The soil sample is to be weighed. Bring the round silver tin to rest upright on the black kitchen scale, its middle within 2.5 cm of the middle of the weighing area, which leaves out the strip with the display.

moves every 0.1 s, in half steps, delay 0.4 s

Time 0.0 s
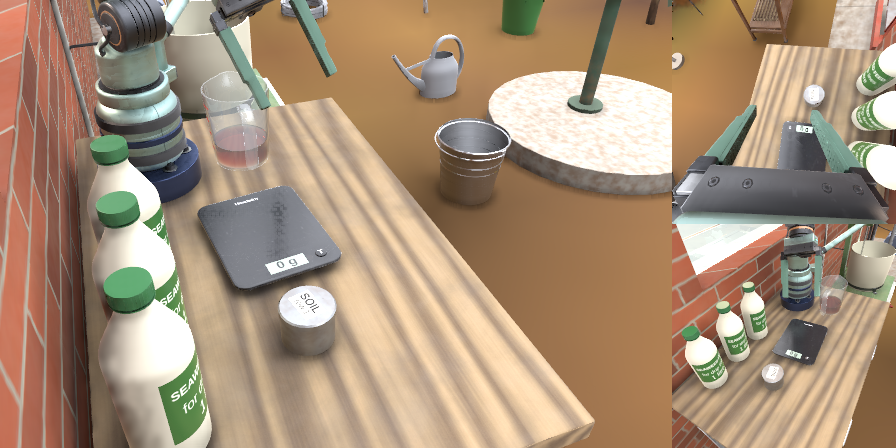C537 R493581418546579459415524453080

hold
R500508494501500504500
R499522485504500507500
R499542473508502512500
R499558460512502517500
R500572449516502522500
R500584443516502524500
R500588441518502523500
R498590437521500525500
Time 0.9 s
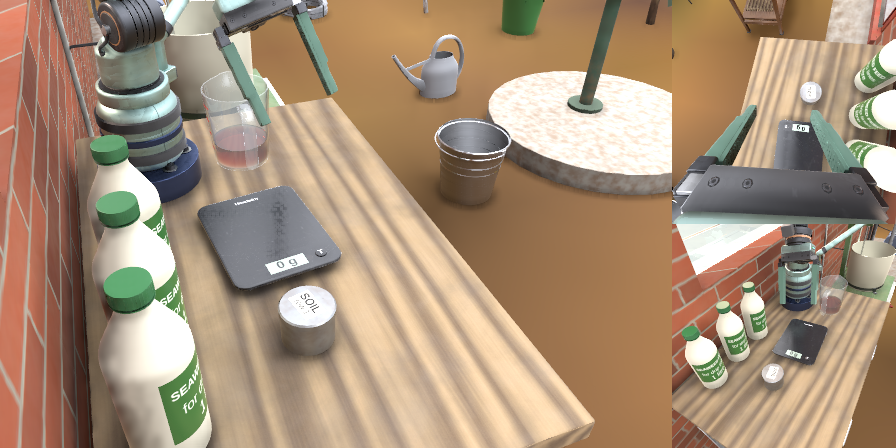C537 R494587414540584462414521454080

R501590439521500525500
R499592439522498522500
R500586448519498519500
R500578456515498514500
R502566468511498509500
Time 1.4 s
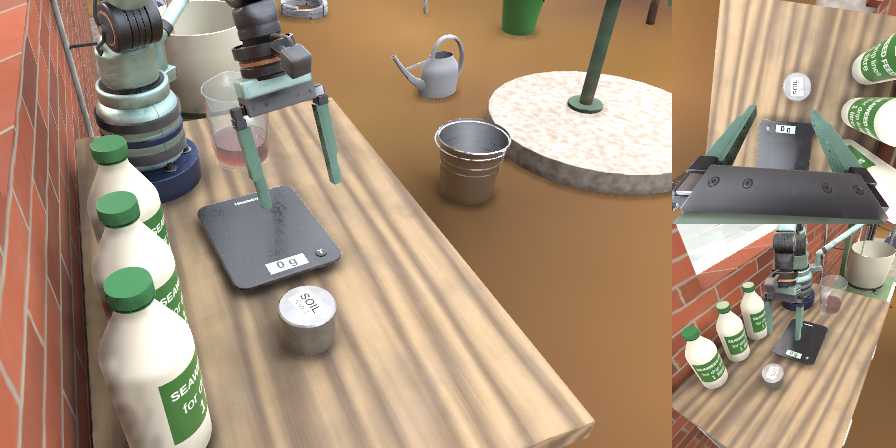C537 R494610399519596478410508457080

R501550478506500506500
R503534489
R503518495500500500500
R501508497
hold
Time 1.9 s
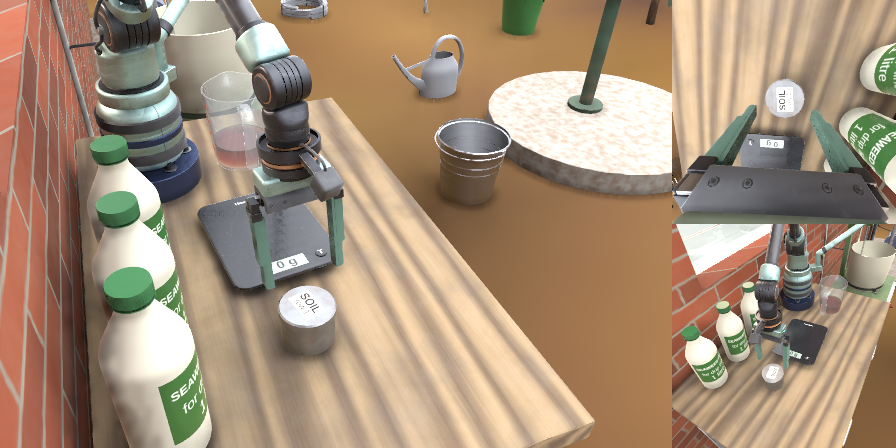C537 R494630388506600493410502457080

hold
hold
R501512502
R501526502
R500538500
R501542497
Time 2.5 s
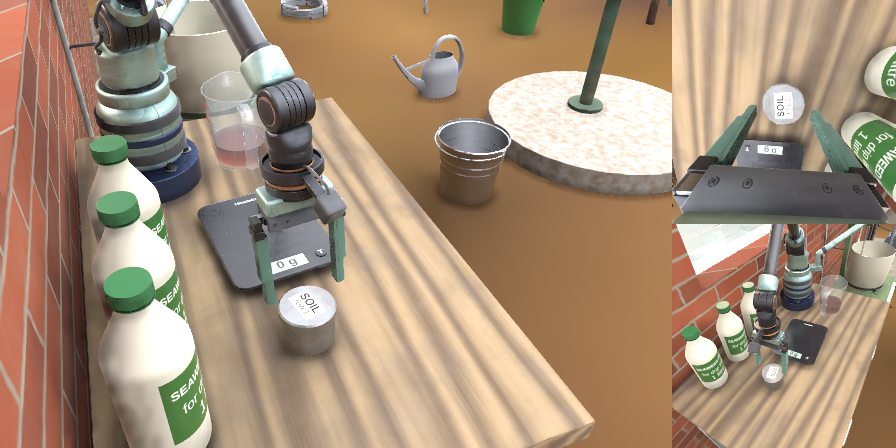C537 R494634387505600493410502457080

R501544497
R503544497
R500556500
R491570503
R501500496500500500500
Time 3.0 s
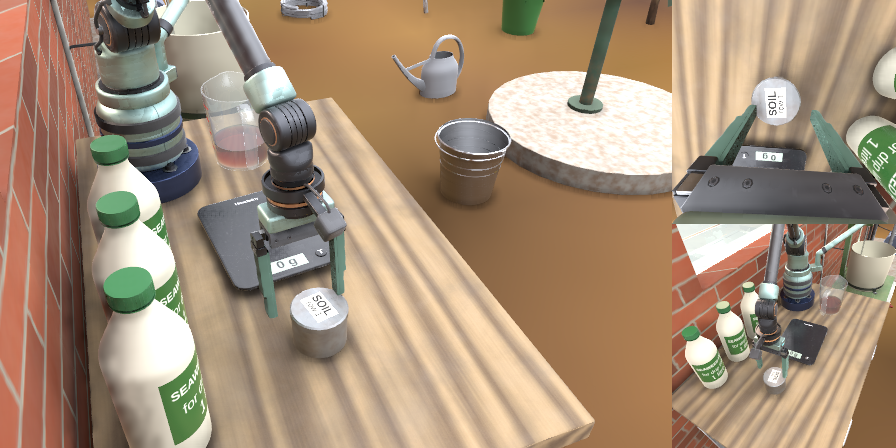C537 R494641387505600493410502457080

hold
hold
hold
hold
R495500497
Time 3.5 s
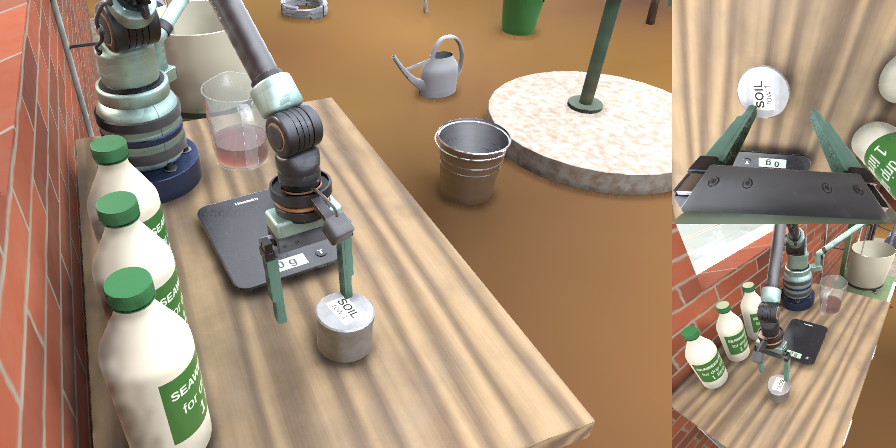C537 R497641387507599492410502457080

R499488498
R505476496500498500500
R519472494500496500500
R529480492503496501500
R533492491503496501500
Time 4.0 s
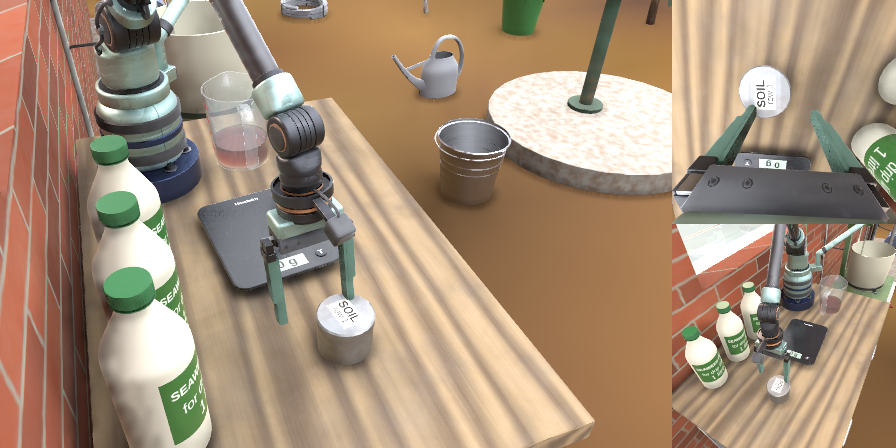C537 R497641386507599491410502457080

R531500492503496501500
R522506495
R512506498
hold
hold
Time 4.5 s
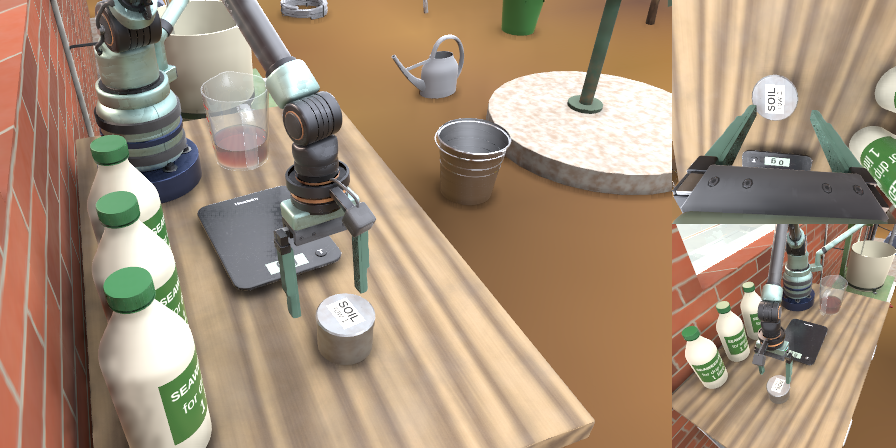C537 R503637384506600492411502455080

hold
R506514498500498500500
R509528497
R508540497
R506544498
R505544496
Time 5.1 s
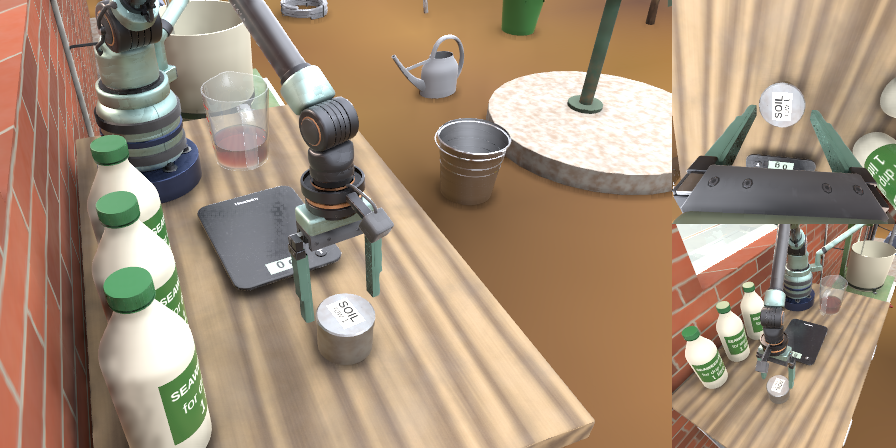C537 R506638384506600493411502454080

R503540497
R501534497
R502528499
R501516497
hold
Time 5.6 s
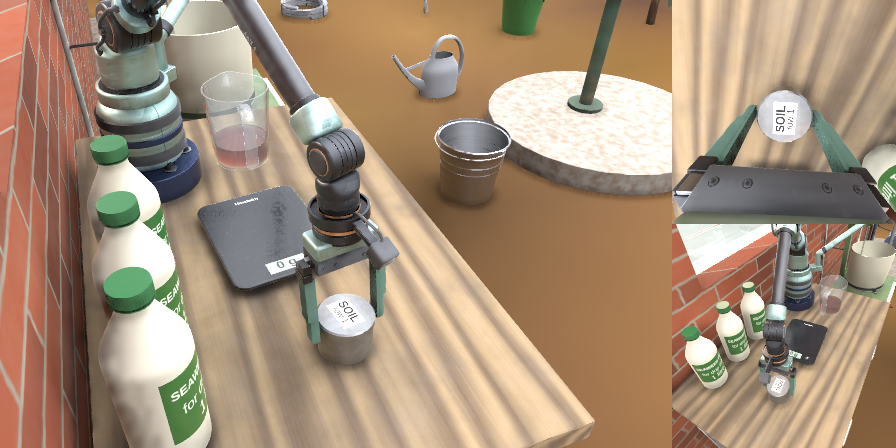C537 R507647383506600493412502453080

hold
R500498500500500500460
R501500502500500500460
R501500502500500500460
R500500500500500500460
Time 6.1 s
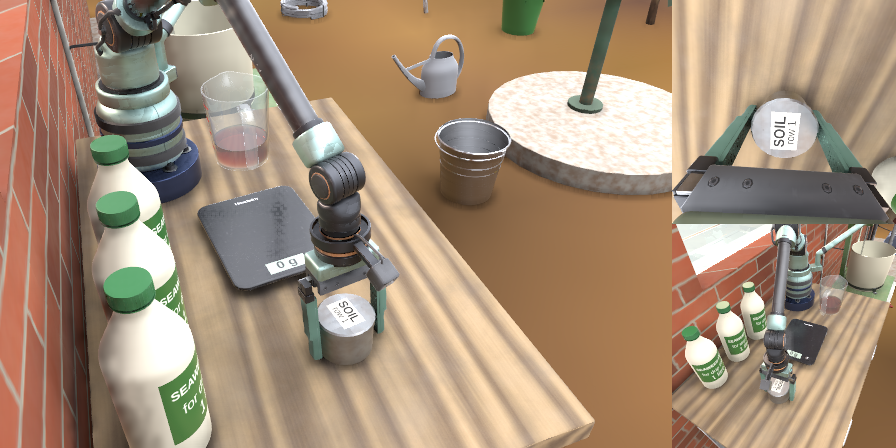C537 R508653382506600493412502453080

R500498500500500500490
R498488501500500500490
R499474503500500500490
R497458505
R495450510
R494456513
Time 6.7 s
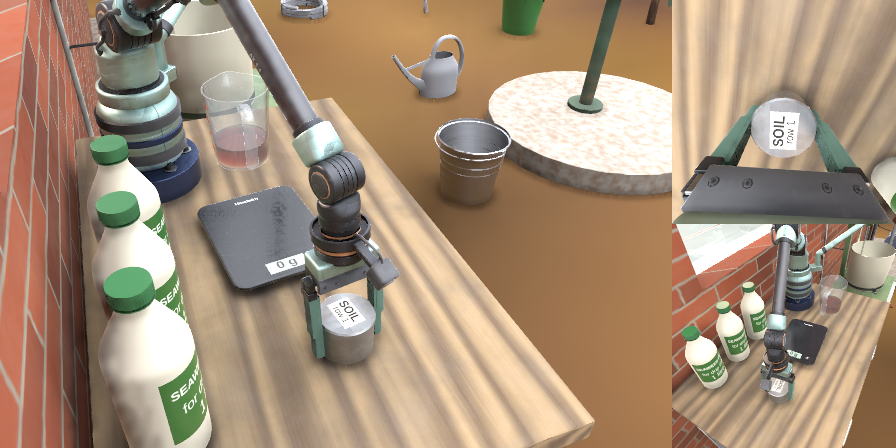C537 R507653383506600493412502453072

R496470512
R498484507
R499494503
hold
hold
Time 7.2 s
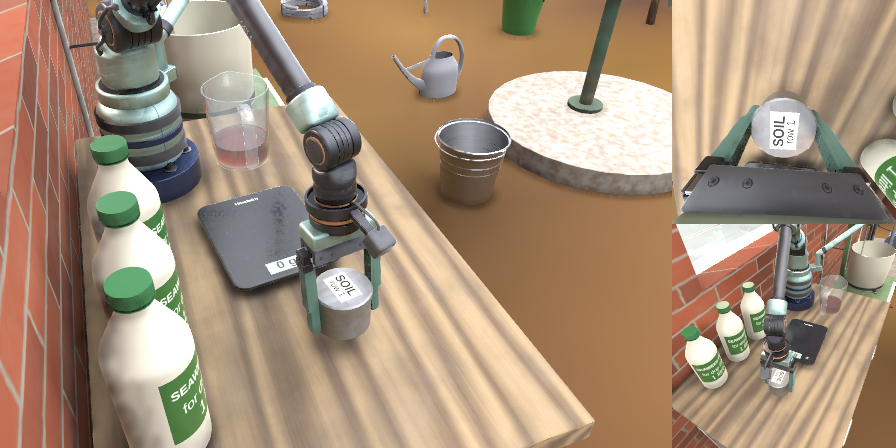C537 R506643385506600493412502453072

R492498513500498500500
R481496532
R470496554500496500500
R461496572500496500500
R452496585500494500500
R447494593501494502500
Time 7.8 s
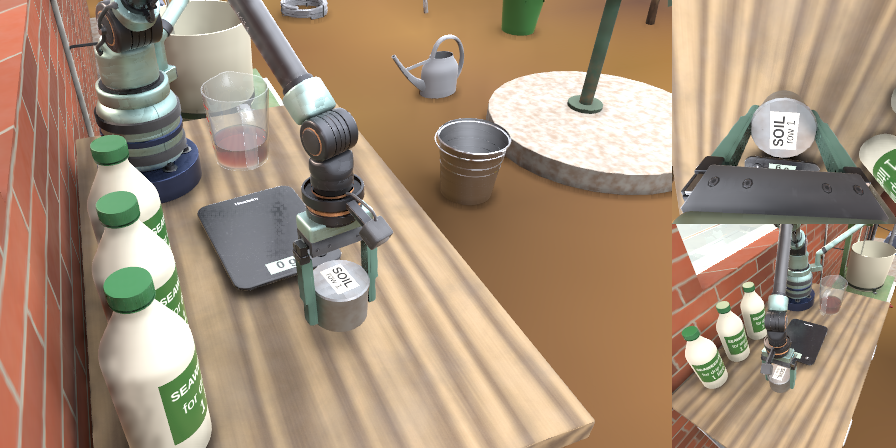C537 R505642387506600493412502452072

R444494599503492501500
R445494600501490502500
R445494600501490502500
R444494599501490502500
R448500591501488502500
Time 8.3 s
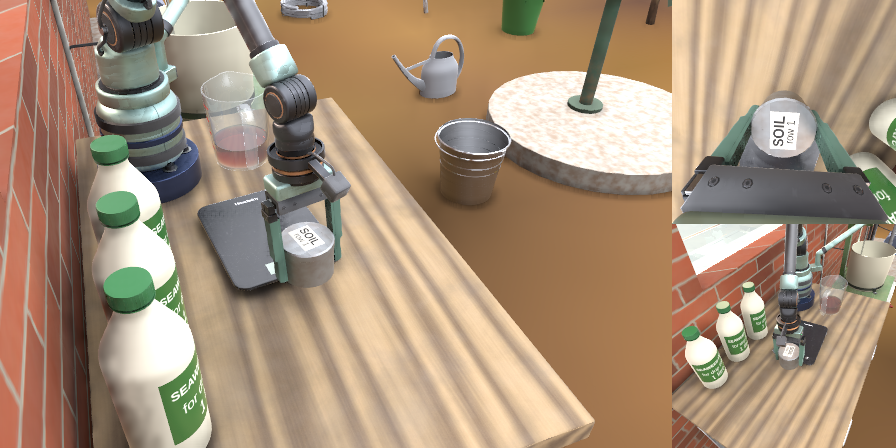C537 R494641407507600493414502448072

R457508580501488502500
R468518563501490502500
R478526543
R487530523500496500500
R493528511
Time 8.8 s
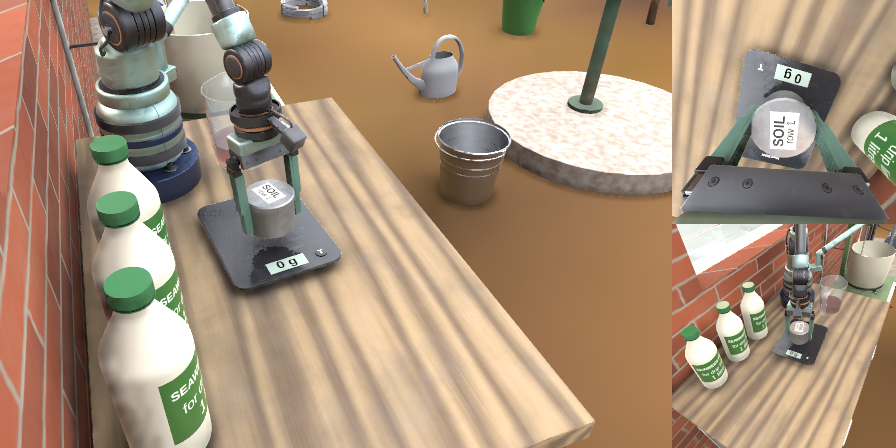C537 R480640432507600494420502440072

R499524504
R501518502
R502510499
R503506501
hold
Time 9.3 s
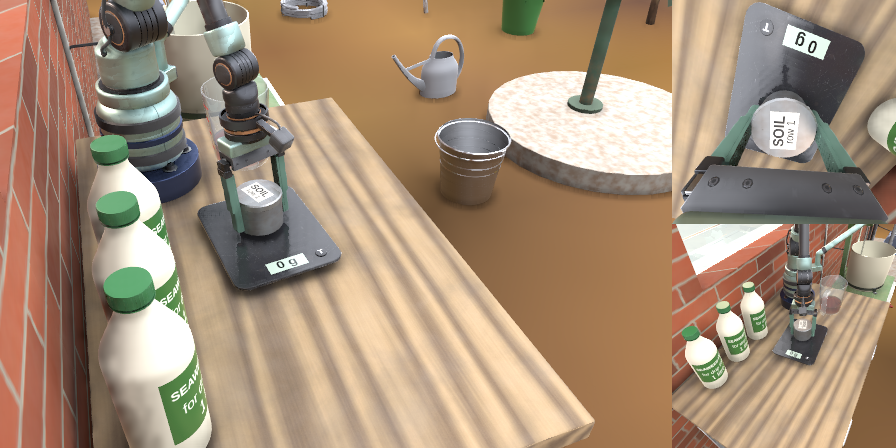C537 R475647440507600494423502437072

hold
R503508503500500500510
hold
hold
hold
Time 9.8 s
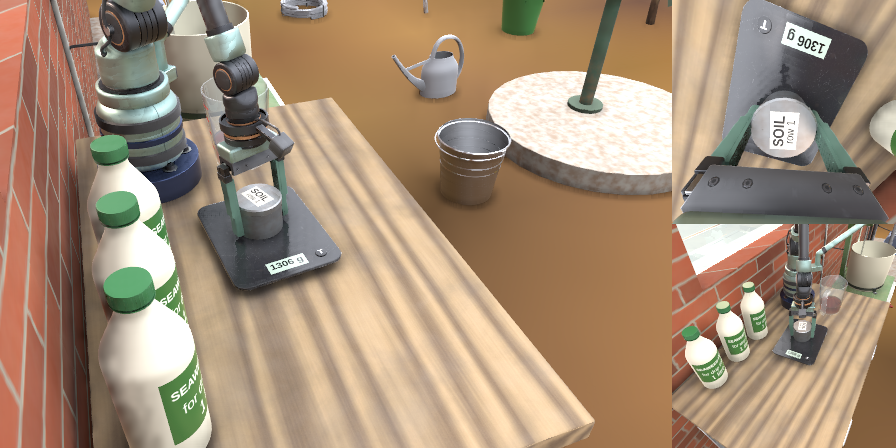C537 R475648440507600494423502437072

R501492502
R499482503
R499470503
R499460503
R497448503
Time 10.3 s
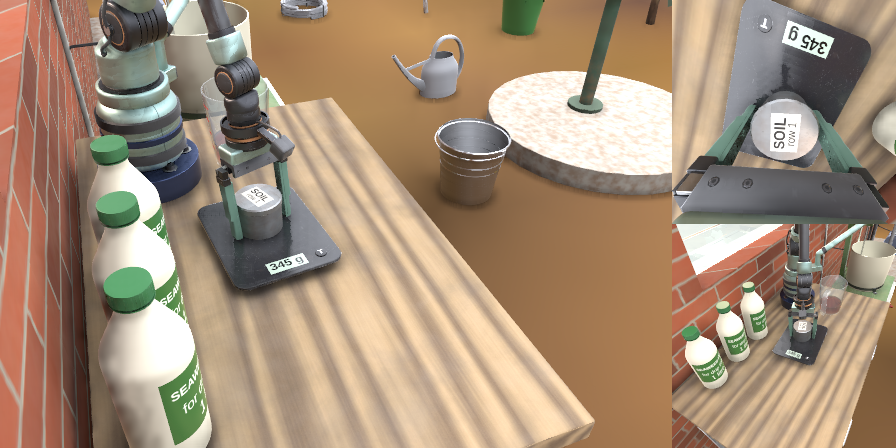C537 R475649440507600494423502437080

R495434504
R495428504
R497430503
R499440503
R498458501
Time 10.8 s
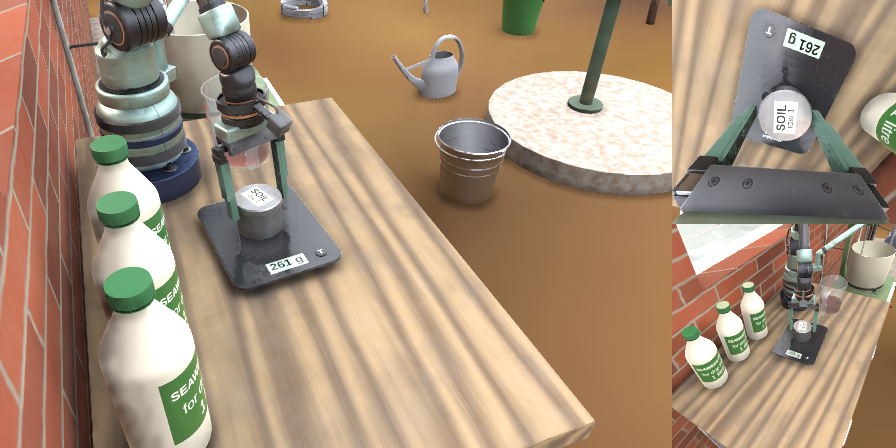C537 R475639441507600494423502437080

R498474501
hold
hold
hold
hold
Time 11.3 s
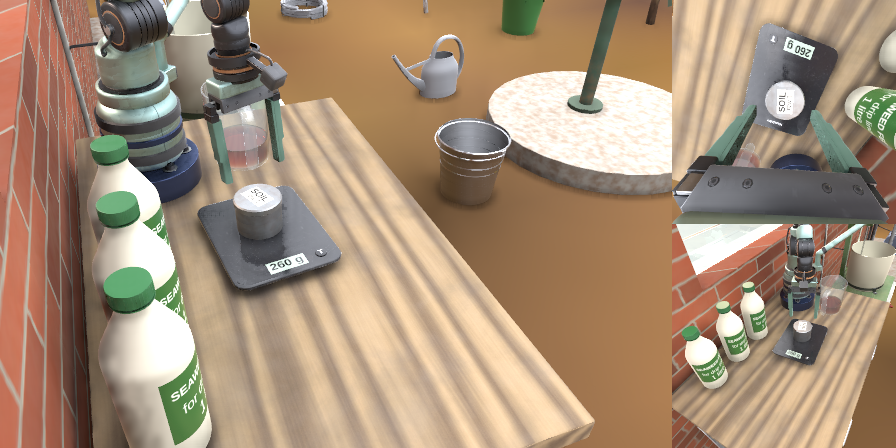C537 R474624441507600494423502437080

hold
hold
hold
hold
hold
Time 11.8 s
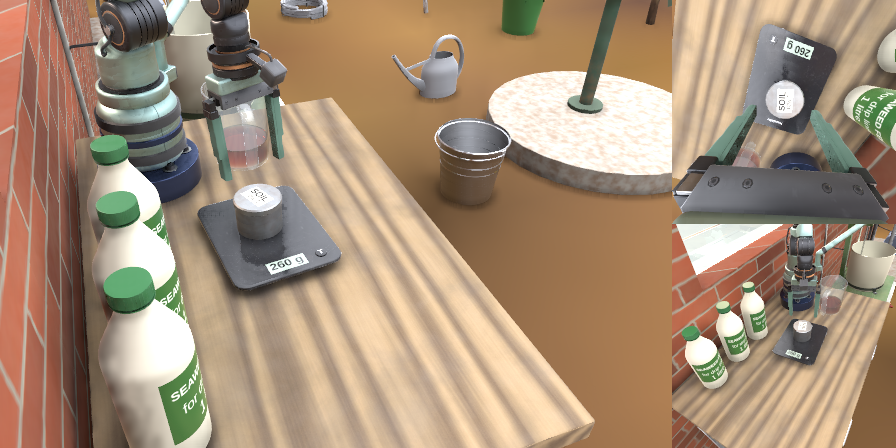C537 R474623441507600494423502437080

hold
hold
hold
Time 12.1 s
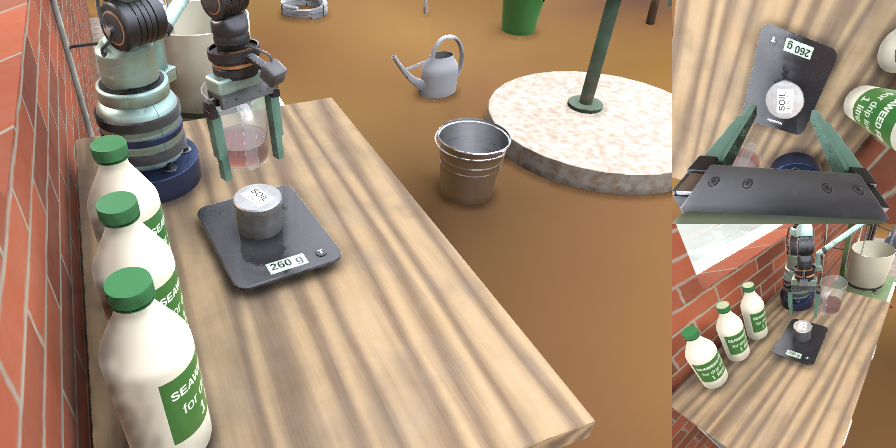C537 R474623441507600494423502437080

hold
hold
hold
hold
hold
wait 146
done
